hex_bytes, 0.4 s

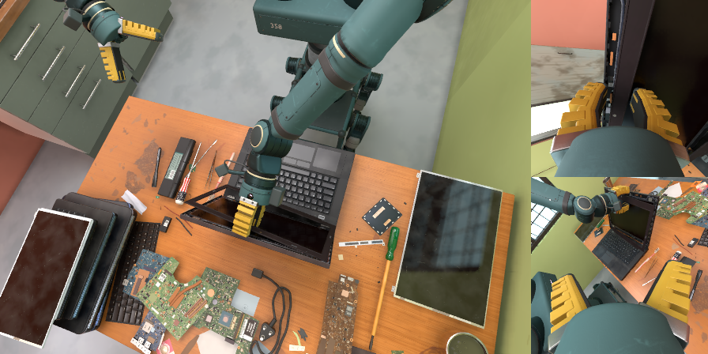R -341 458 427, 58 56 -59, -81 30 -51, 87. L -133 611 94, -34 48 -81, 19 88 44, 35. Camera 1590, -14 94 31, 99 15 0

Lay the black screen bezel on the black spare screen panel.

80080080080080080000A7FD7FE8027FE7F9804FFF
